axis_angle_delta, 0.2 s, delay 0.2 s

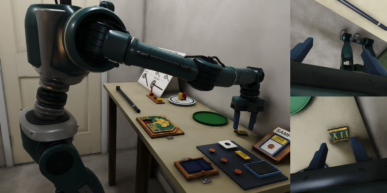R 595 -385 38, 0 -1 -100, 85 -52 0, 52. L 316 281 277, 1 1 -100, 0 -100 -1, 110. Base. Camera -212 -828 392, 56 78 -29, 82 -57 5

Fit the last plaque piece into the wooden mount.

right position: 0.7 0.3 -1.4; rotation: 0.35 0.71 -0.61 0.7
left position: 0.0 0.0 0.0
base: 0.0 0.0 0.0
